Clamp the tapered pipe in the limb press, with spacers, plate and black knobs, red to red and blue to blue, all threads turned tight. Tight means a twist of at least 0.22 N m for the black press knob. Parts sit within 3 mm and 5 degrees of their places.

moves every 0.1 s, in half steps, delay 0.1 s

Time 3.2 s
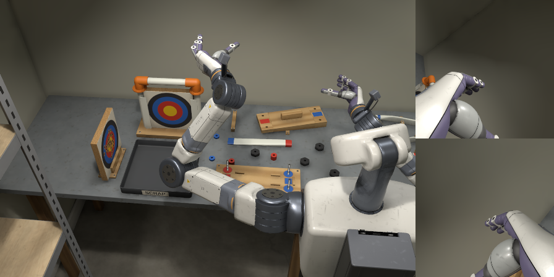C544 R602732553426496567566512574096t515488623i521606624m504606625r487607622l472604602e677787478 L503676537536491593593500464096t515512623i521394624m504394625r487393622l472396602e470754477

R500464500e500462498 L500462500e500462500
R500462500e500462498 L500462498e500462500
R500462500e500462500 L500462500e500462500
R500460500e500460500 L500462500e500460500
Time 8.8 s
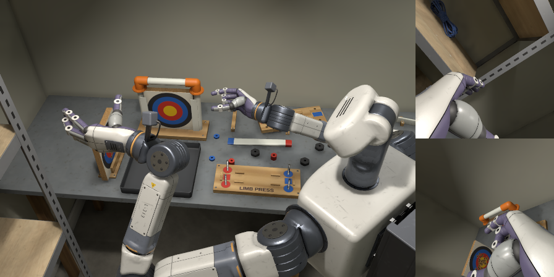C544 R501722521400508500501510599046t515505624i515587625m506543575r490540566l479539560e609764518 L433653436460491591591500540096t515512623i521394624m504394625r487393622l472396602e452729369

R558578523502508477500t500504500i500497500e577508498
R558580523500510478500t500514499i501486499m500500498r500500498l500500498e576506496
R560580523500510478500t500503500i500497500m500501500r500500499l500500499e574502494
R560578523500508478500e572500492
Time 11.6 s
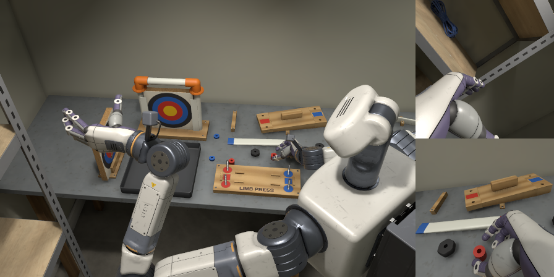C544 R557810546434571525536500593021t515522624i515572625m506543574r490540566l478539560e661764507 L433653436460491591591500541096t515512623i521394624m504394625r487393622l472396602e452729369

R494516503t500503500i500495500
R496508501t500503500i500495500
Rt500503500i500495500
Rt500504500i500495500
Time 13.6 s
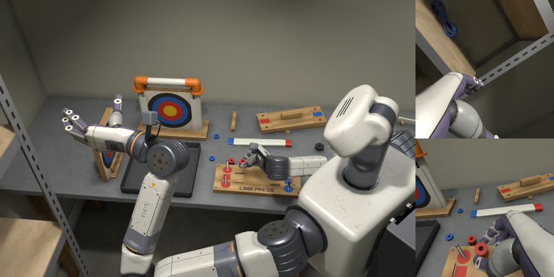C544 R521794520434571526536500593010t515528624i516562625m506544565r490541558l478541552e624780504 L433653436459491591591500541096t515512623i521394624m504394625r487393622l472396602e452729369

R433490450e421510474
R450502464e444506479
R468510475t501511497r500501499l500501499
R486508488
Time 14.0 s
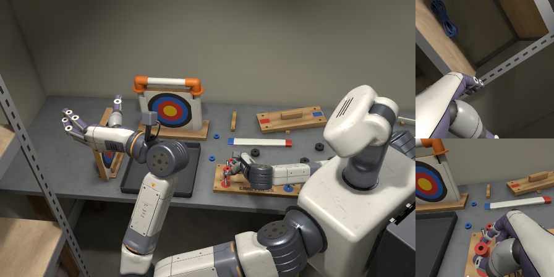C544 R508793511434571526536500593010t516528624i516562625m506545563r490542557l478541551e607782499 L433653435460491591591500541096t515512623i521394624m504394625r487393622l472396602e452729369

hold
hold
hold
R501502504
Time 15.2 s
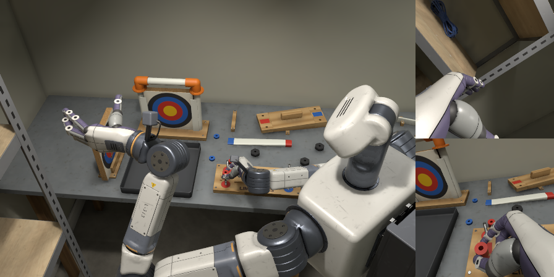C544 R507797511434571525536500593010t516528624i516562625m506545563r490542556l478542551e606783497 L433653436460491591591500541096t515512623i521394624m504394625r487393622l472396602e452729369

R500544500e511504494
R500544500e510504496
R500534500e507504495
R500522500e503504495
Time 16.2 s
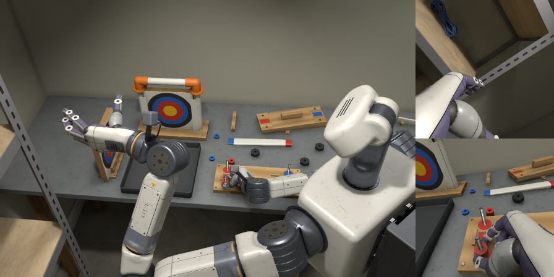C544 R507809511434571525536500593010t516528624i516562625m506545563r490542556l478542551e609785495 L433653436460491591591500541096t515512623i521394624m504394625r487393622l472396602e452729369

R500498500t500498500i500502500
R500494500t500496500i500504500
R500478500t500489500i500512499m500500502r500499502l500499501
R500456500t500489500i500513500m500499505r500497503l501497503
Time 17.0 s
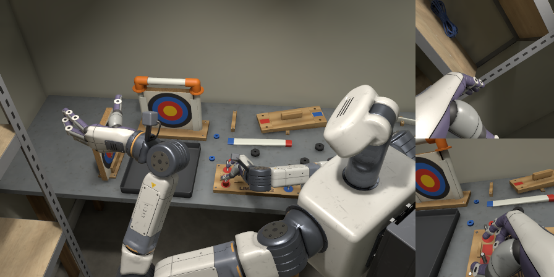C544 R507793511434571522532500595029t515516624i515576626m506544570r490540562l479540556e607782499 L433653435460491591591500541096t515512623i521394624m504394625r487393622l472396602e452729369

R508474547498442488500r500500502
R510506551500434486500r500500502e584442569
R509522553502430486500r500500502l500500502e582432566
R509528555502430486500r500500502e568428558
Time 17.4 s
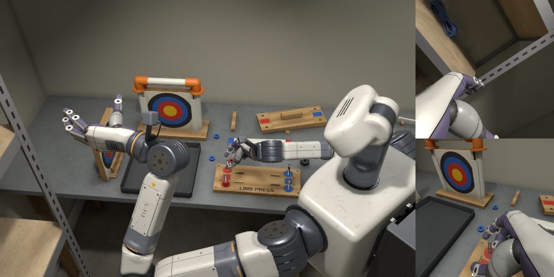C544 R509789521438578494489499599028t515516624i515576626m506543574r490540564l478540557e619772512 L433653436460491591591500540096t515512623i521394624m504394625r487393622l472396602e452729369

R509528553504430485500r500500502
R507528554506430485500
R506528552508434489500
R506526548509438491500l501499501
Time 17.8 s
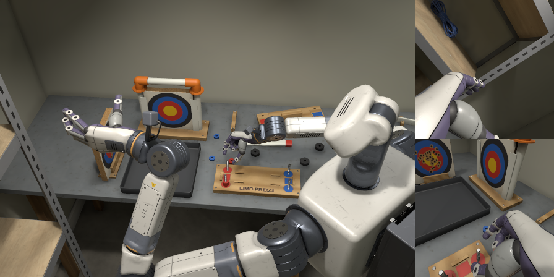C544 R511795531458585469440500580028t515516624i515576626m506543574r490540566l478540559e630757524 L433653436460491591591500541096t515512623i521394624m504394625r487393622l472396602e452729369

R505526546509442491500e478446528
R505526544509446492500e467464520
R504526536509450494500
R502530522508464497500
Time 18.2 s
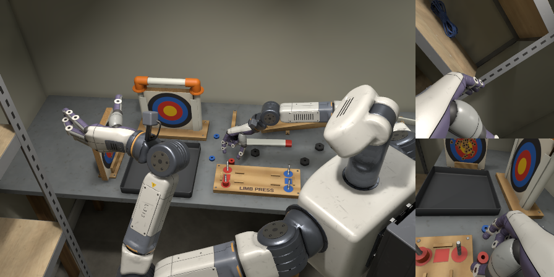C544 R513801540478589461413500549028t515516624i515576626m506543574r490540566l479539560e626746530 L433653436460491591591500541096t515512623i521394624m504394625r487393622l472396602e452729369

R500528512504480499500
R503518504502490500500
hold
R500500500
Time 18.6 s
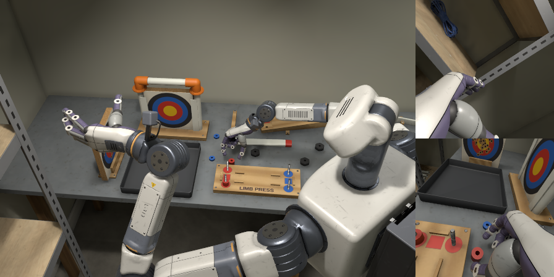C544 R514805542485591461407500536028t515516624i515576626m506543574r490540566l479539560e621748529 L433653436460491591591500541096t515512623i521394624m504394625r487393622l472396602e452729369

hold
R500504500t500505500i500494500
R500516500
R500528498500502500500t500505500i500494500
R497530496t500504500i500494500
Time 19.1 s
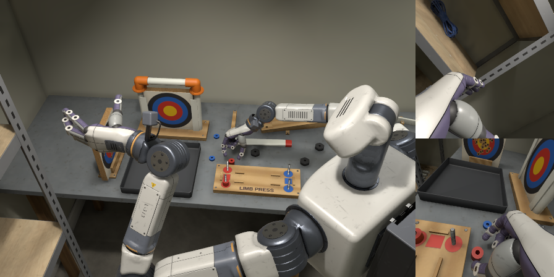C544 R514807542485591461407500536023t515520624i515573626m506543574r490540566l479539560e620749528 L433653436460491591591500541096t515512623i521394624m504394625r487393622l472396602e452729369

R497526494t500504500i500494500
R499520496t500504500i500494500
R500512498t500504500i500494500
Rt500504500i501494500
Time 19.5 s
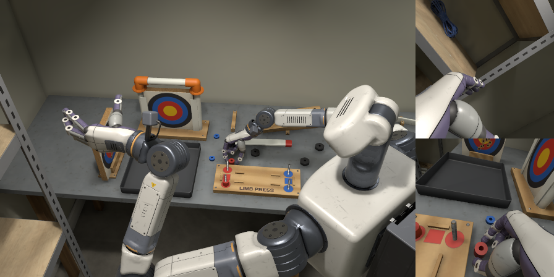C544 R513813542484591461407500537016t515524624i515566626m506543574r490540566l479539560e620752527 L433653436460491591591500541096t515512623i521394624m504394625r487393622l472396602e452729369

Rt500504500i501493500
Rt500501500i500497499
Rt500505499i500494498m500500499r500500499l500500499
Rt501510497i501491496m500500497r500500497l500500497
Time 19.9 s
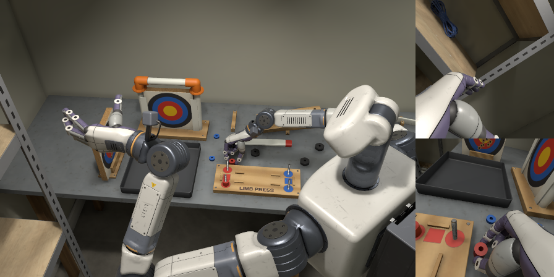C544 R513813541484591461407500537012t515526625i516562626m506543574r490540566l479539560e619752527 L433653436460491591591500541096t515512623i521394624m504394625r487393622l472396602e452729369

R500496500t501513496i502489496l501500497
R500484500t501512497m500500497r500500497
R500466498500502500500t501512497i502489497m500500497r500500497l501501497
R499450496500504500500m500500497e512470514
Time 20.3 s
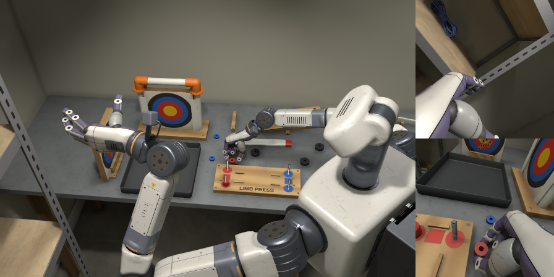C544 R513812541484591461407500537010t515527624i516561625m506543571r490540563l479539557e620752527 L433653436460491591591500541096t515512623i521394624m504394625r487393622l472396602e452729369

R496438490500510500500m500500497r500500497
R495432481500524498500m500500497r500500497l500500498
R491436467500536498500
R489454457500546500500m500500497r500501497l500500498e515510495
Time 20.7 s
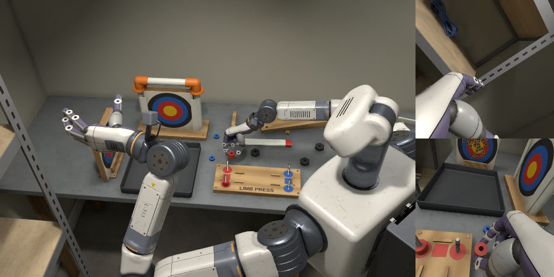C544 R512799539481591463411500546010t515527624i516561626m506544568r490540560l479540554e624744530 L433653436460491591591500541096t515512623i521394624m504394625r487393622l472396602e452729369

R486470454498552500500e503550479
R488490463498546500500e492552477
R492506477500532502500m500501498r499501499l500501499
R494512489500518500500
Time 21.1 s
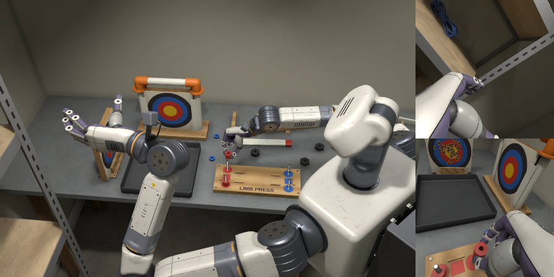C544 R510792530470591471432500573010t515527624i516561626m507544565r490541557l479540552e625750528 L433653435460491591591500541096t515512623i521394624m504394625r487393622l472396602e452729369

hold
R500502500500502500500m500501499r500502499l500501499
hold
hold
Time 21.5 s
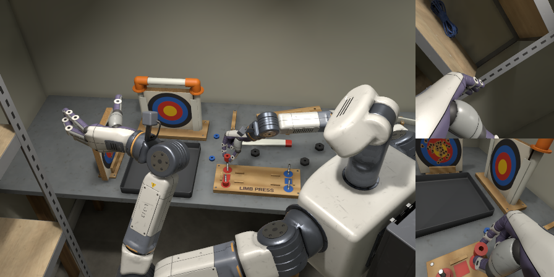C544 R509793529467591474438500578011t515527624i516561626m507545563r490542557l478541551e624753527 L433653436460491591591500541096t515512623i521394624m504394625r487393622l472396602e452729369

R500500502
R499502504
R499506504
R500512500
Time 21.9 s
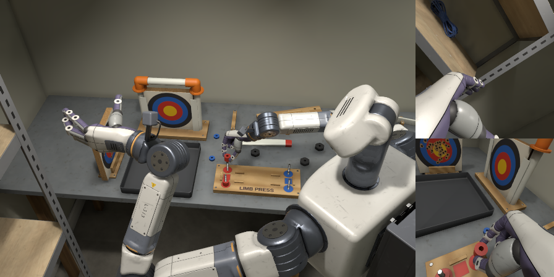C544 R509794530467591474438500579011t515527624i516561626m507545563r490543556l478542551e624753527 L433653436460491591591500541096t515512623i521394624m504394625r487393622l472396602e452729369

R500520498
R500526500
R500536500
R500546500
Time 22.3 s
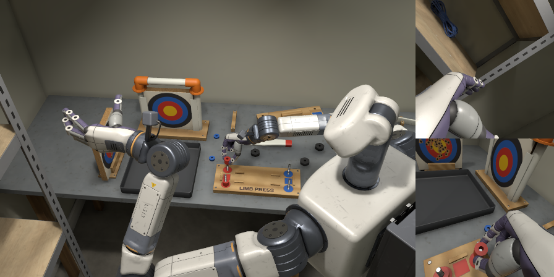C544 R509799530467591474438500578011t515527624i516561626m507545563r490543556l478542551e624754526 L433653436460491591591500541096t515512623i521394624m504394625r487393622l472396602e452729369

R500546500
R500536500
R500524500
R500512500
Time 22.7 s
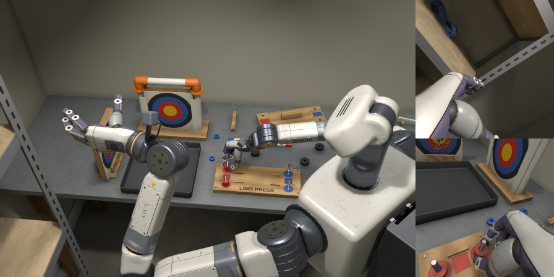C544 R509807529467591474438500578011t515527624i516561626m507545563r490543556l478542551e624758523 L433653436460491591591500541096t515512623i521394624m504394625r487393622l472396602e452729369

hold
hold
hold
R500498500t501506499i501494499
Rt501500500i500499500
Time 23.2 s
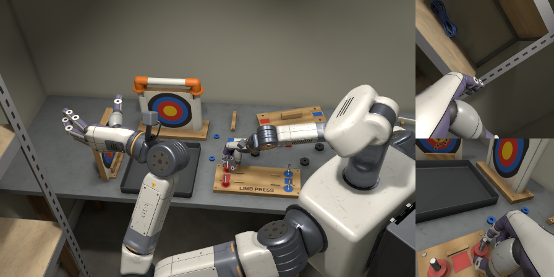C544 R509808530467591474438500578011t515527624i516561626m507545563r490543556l478542551e624759523 L433653436460491591591500541096t515512623i521394624m504394625r487393622l472396602e452729369

Rt500498500i500502500
R500494500t500496500i500504500
R496474503500498500500t500491500i500512499m500500502r500499502l500499501e498482512
R493458507502494500500t499492500i499511499m500498507r500497503l501497503
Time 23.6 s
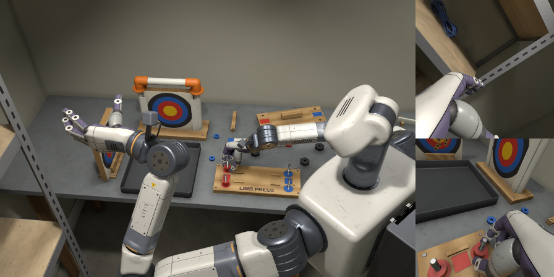C544 R509808529467591474438500578015t516525624i516563626m507545563r490543556l478542551e624759523 L433653436460491591591500541096t515512623i521394624m504394625r487393622l472396602e452729369

R491464508502494500500t499497500m500499506r500498506l501498505
R493482505500496498500m500500506r500499504
R497494505t500502500m500500505r500500503
R498498502500498500500m500499505r500500502l500501503
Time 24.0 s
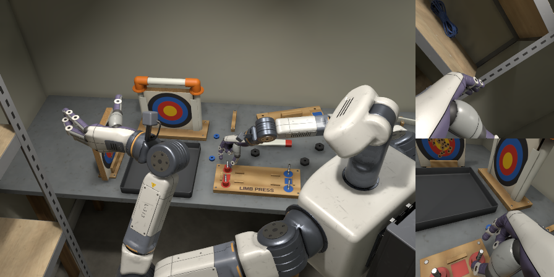C544 R507801531468591473435500576025t515519624i515574625m507544569r490540561l479539555e622755526 L433653436460491591591500541096t515512623i521394624m504394625r487393622l472396602e452729369

Ri500499500r500500502
Rr500500502l500500503
Rr500500502
Rt500497501i500505502
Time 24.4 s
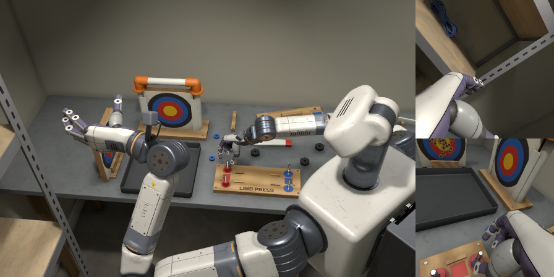C544 R507801531469591473435500576023t515520624i515573625m507543574r490540564l478540559e622754526 L433653436460491591591500541096t515512623i521394624m504394625r487393622l472396602e452729369

Rt500487502i500515502
Rt500476500i500524500r500500501
Rt500474498i500526497
Rt500480497r500500501
hold
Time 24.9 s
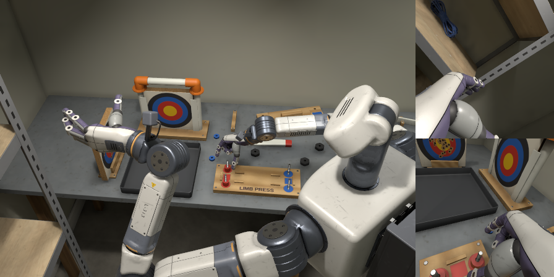C544 R507801531469591473435500576056t515499625i515597626m507543574r490540565l478539559e622754526 L433653436460491591591500541096t515512623i521394624m504394625r487393622l472396602e452729369

Rt500495499
hold
hold
hold
R500480500t500509502i500486502
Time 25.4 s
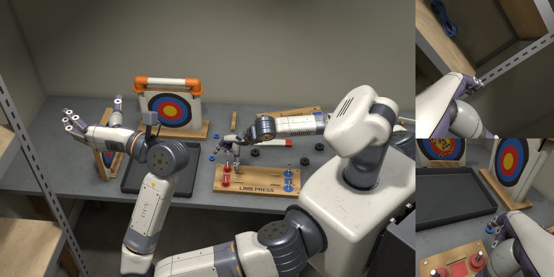C544 R507801531469591473435500576072t515488623i515605624m507543574r490540566l478539559e622754526 L433653436460491591591500541096t515512623i521394624m504394625r487393622l472396602e452729369

R498456502t500512502i500484500
R497434505t500511501i500485497
R493426509500498500500t500510498i500489488
R480444528502496498500t500509493i501489483
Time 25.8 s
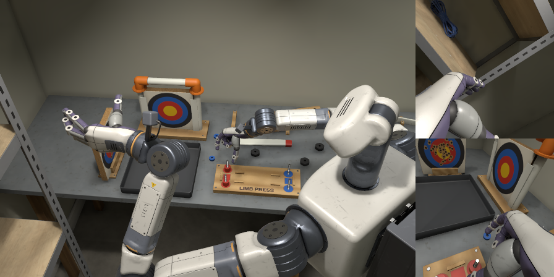C544 R507790532468591473435500576051t515499625i515588623m507543574r490540566l478539559e622751527 L433653436460491591591500541096t515512623i521394624m504394625r487393622l472396602e452729369

R465472546502492498500t500511487i500494490
R458516555500492498500t501511484i501497493e456486503
R460552555502492498500t501507495i501498498
R469572544502494500500t500503502i501494497m500500498r500500498l501500498
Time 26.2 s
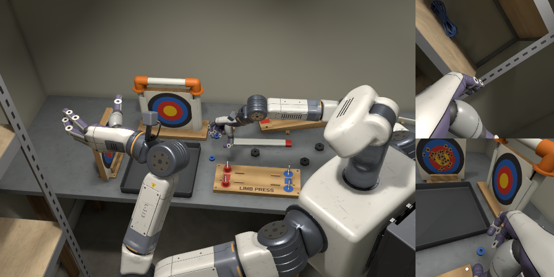C544 R499788541472592472431501572032t516513611i516578609m507543574r490540566l478539559e615746529 L433653436460491591591500541096t515512623i521394624m504394625r487393622l472396602e452729369

R477574532502496500500t500502497i500500499m499500500r500500501l501500500
R485574521502496500500t500502496i500499499r500500501
R490570514t500500495i499503500m500500501
R495556507t500500497
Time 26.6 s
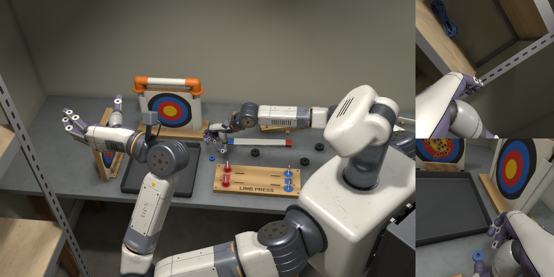C544 R495804548473592472428500569028t516517609i516576607m506543574r490540566l479539559e606751526 L433653436460491591591500541096t515512623i521394624m504394625r487393622l472396602e452729369

R498542502
R500522500t500500499
hold
hold
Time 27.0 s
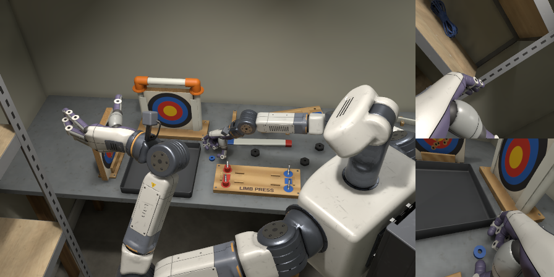C544 R494811549473592472428500569029t516516607i516578607m506543574r490540566l479539559e604754523 L433653436460491591591500541096t515512623i521394624m504394625r487393622l472396602e452729369

hold
R498514498t500505499i500495500
R497526496
R497530494498500500500
R495526497t501503500i501495500
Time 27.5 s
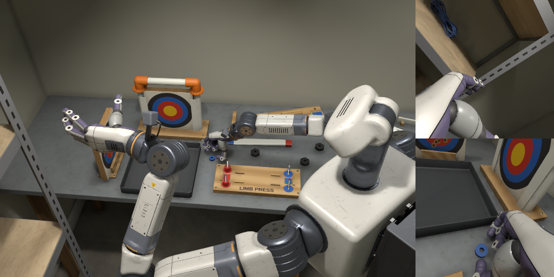C544 R494814548473592472428500569024t516519606i516574607m506543574r490540566l479539559e603756523 L433653436460491591591500541096t515512623i521394624m504394625r487393622l472396602e452729369

R495520497
R500512498t501502500i501495500
R500506500i500496500
Rt500503500i500496500
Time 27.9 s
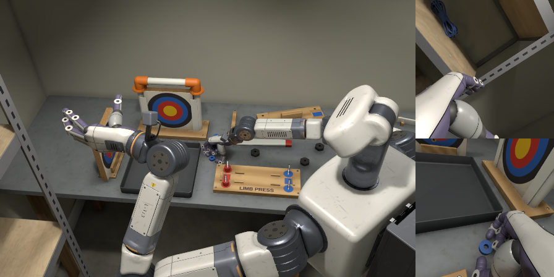C544 R493818547473592471428500569019t517522606i517569607m506543574r490540566l479539559e602757521 L433653436460491591591500541096t515512623i521394624m504394625r487393622l472396602e452729369

Rt500504500i500496500
Rt500504500i501496500
Rt500504500i500496500
R500500500t500504500i500496500
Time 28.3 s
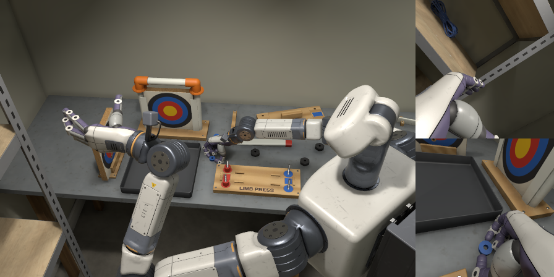C544 R493818547473592471428500569013t518526606i518564607m506543574r490540566l479539559e602757521 L433653436460491591591500541096t515512623i521394624m504394625r487393622l472396602e452729369

R502488500500498500500t500499500i499500500e505488507
R506472497500496500500t500501499i501498499m500500499r500500499
R513456492500488500500t500503499i501496498m500500497r500500497l500500497
R524448484500478500500t500502500i501498499
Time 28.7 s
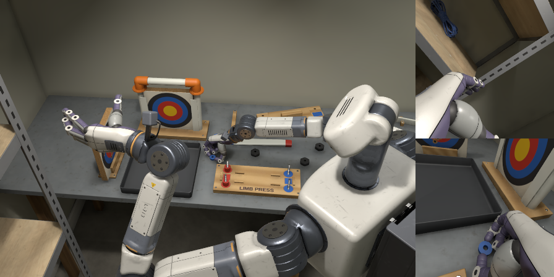C544 R494816547473592471427500568012t517526606i518563608m506543574r490540566l479539559e603755522 L433653436460491591591500541096t515512623i521394624m504394625r487393622l472396602e452729369

R537448478500468500500t500502500i500497499m500500497r500500497
R548458470500458500500t500502499i500496499m500500497r500500497l500500498
R557466464500448500500t500503499m500500497r500500497l500500498
R564470459498440500500t500503498i501495498m500500497r500500497l500501498
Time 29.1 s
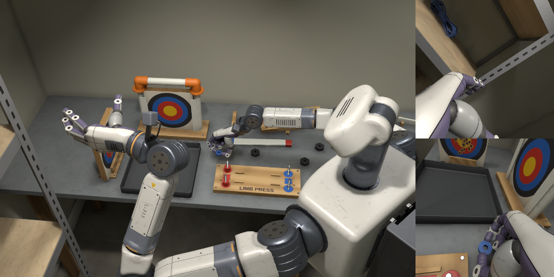C544 R502805542481592466413500550010t518528606i518563608m506543570r490540562l479540556e612751526 L433653436460491591591500540096t515512623i521394624m504394625r487393622l472396602e452729369

R570476454498436500500t500504498i501494497m500500497r500500497l501501498
R575484451498432500500i501493497m500500497l501501498
R577488449498430500500t500504498m500500497r500501497l500501498
R577490449498430500500e519494503
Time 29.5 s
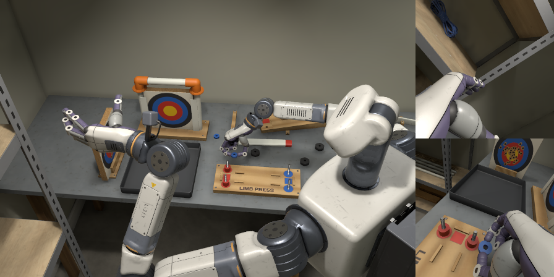C544 R517800533498592461400500506010t518529606i518563608m506543566r490540559l479541553e620750528 L433653436460491591591500540096t515512623i521394624m504394625r487393622l472396602e452729369

R575492449500432500500m500501498l500501498e515492504
R575494447500432498500e511494502
R577494447498430498500m500501499r499501499e507494503
R577492447498430498500
